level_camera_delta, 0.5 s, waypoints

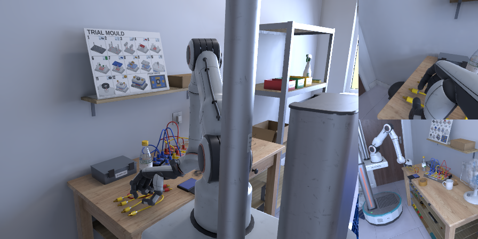R -164 589 955, -45 81 -37, -77 -15 62, 13, tips 25 43 154, 25 91 156, 9 62 106, -14 57 94, -30 56 85. Base. Camera 641, 0 25 97, 100 0 0

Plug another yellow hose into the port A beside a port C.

R477554481502500499500t499499501i500500500m500500500r500500500l500500500 B500500500
